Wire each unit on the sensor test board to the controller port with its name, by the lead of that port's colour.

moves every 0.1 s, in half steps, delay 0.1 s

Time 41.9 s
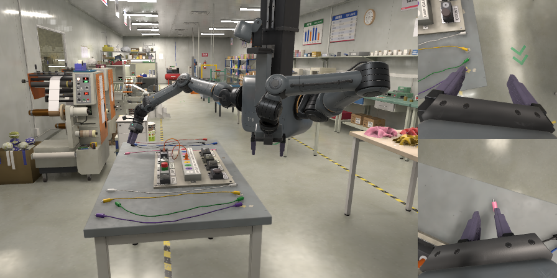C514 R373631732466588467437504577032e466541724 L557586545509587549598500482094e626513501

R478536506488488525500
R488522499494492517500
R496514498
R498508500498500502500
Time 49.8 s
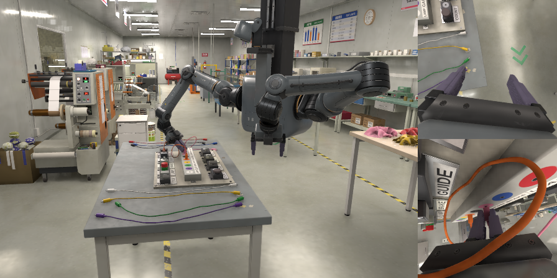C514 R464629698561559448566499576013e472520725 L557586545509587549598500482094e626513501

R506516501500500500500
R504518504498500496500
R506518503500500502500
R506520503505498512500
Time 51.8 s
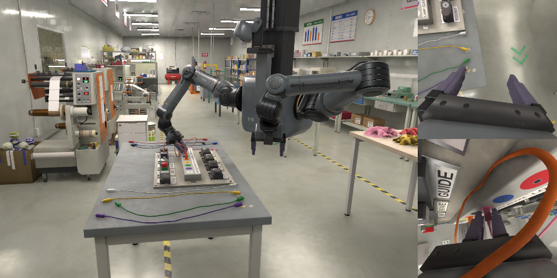C514 R464630698559562449566499575024e474520726 L557586545509587549598500482094e626513501

R502502500
hold
hold
hold
R496492502500500500497
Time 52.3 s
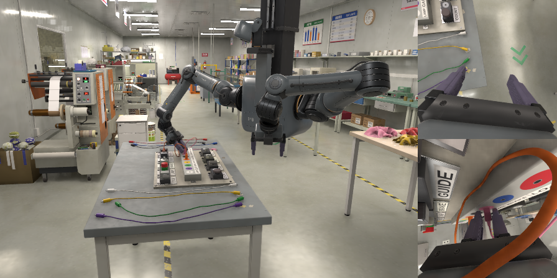C514 R464630698560562448566499575024e474520726 L557586545509587549598500482094e626513501

R493482507500500500497
R485468513
R481454516
R480440518504502498500
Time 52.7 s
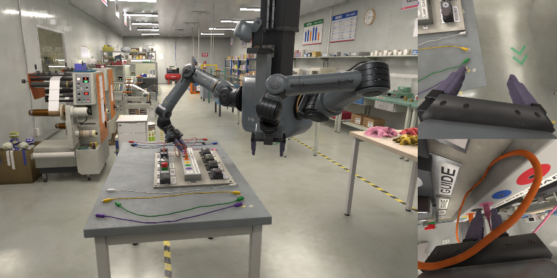C514 R462625700559562449566499575021e474515724 L557586545509587549598500482094e626513501

R482432520508506497500
R486430519514512495500
R494436521521518492500
R502450520525522492500
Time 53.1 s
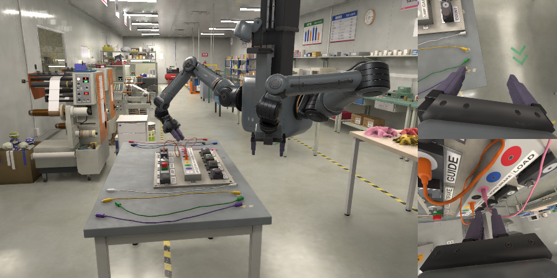C514 R458610704558564450571491570021e478504721 L557586545509587549598500482094e626513501

R508464519525522492500
R512480523527524489500
R513494527527524489500
R513500527527522491500
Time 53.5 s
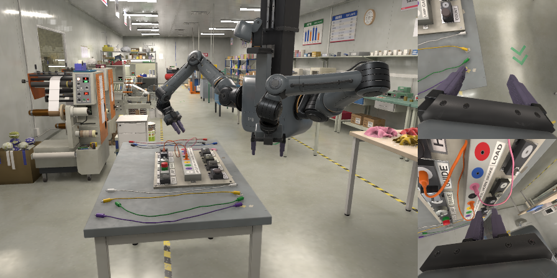C514 R460603709554571454581473552021e484499722 L557586545509587549598500482094e626513501

R515502529527524491500
R515502529527524489500
R515502529527522489500
R515502529527522491500
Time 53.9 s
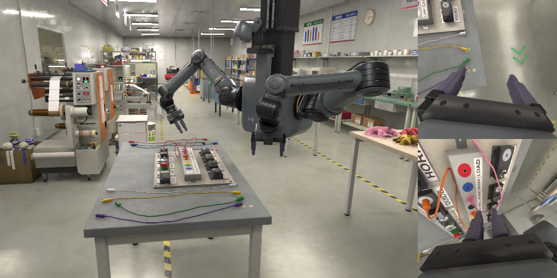C514 R463603716551576460586458530021e488498724 L557586545509587549598500482094e626513501

R515502529527524491500
R515500529529524491500
R515500529527522491500
R515502529527522491500
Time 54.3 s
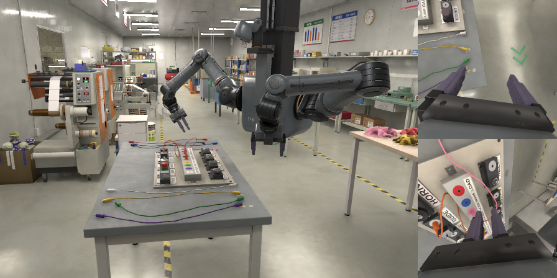C514 R467604722550580467586449504021e492497725 L557586545509587549598500482094e626513501

R517502529527524489500
R517500529527524489500
R515502529527524491500
R515504529527524491500
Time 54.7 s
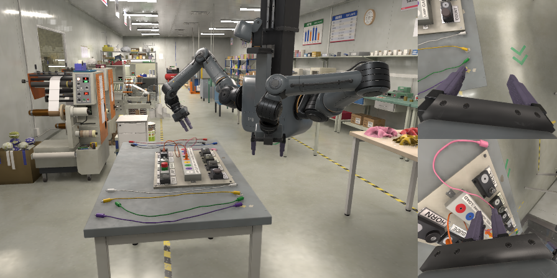C514 R470604728550583475580444477021e493496726 L557586545509587549598500482094e626513501

R517506529527522491500
R517510529529522491500
R517512529527524489500
R517516529527524489500
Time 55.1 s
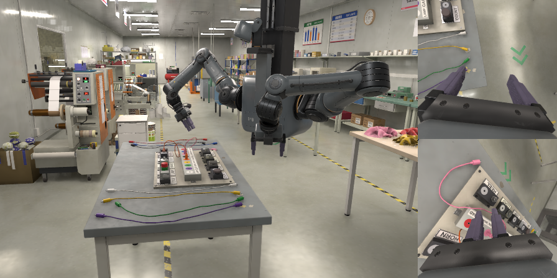C514 R474606735552584484570447452021e493497726 L557586545509587549598500482094e626513501

R515520529527522491500
R517526529527522491500
R517530529527524491500
R517530529529524491500
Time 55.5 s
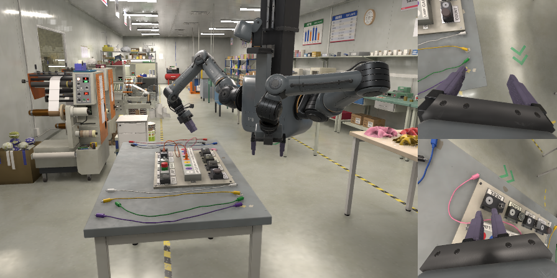C514 R478611741556582491555455430021e491501728 L557586545509587549598500482094e626513501

R517532529529522491500
R517532529527522491500
R517532527527524491500
R517530527527524491500
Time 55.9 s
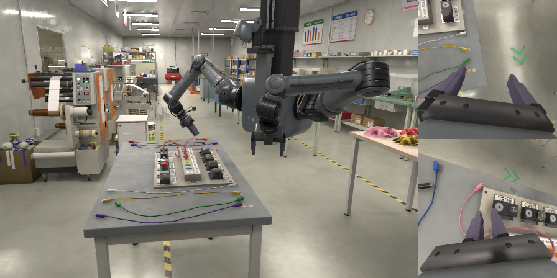C514 R481618748561579498538469413021e487508730 L557586545509587549598500482094e626513501

R516528525527522491500
R514522521527522491500e471526495
R510518517527524491500e469524491
R507514511525522492500
